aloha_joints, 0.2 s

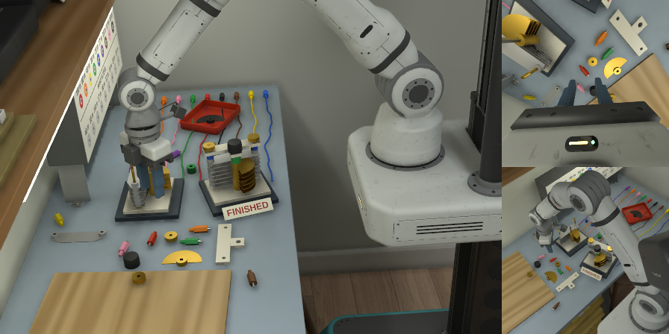R joints -7 35 103 -1 42 -37, 594 65 132, 1 -1 -100, -70 72 -1, 36. Torso joints 490. Base. Camera 374 1312 924, 1 -85 -52, -100 3 -6
[-0.124, 0.612, 1.797, -0.009, 0.725, -0.641, 0.33, 0.490, 0.000, 0.000, 0.000]

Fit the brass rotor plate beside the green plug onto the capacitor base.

[-0.197, 0.639, 1.859, -0.007, 0.636, -0.881, 0.33, 0.490, 0.000, 0.000, 0.000]
